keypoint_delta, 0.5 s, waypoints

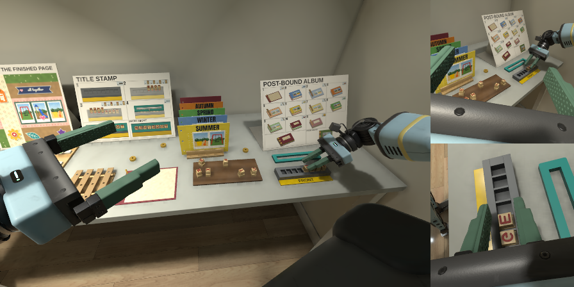R 345 471 450, -76 64 -8, -11 0 99, 29. L -131 167 193, 65 7 76, 75 9 -65, 110. Base. Camera 1328, 0 64 77, 100 0 0

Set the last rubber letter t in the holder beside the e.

R476451479501513532520514532 L500500500 B500500500
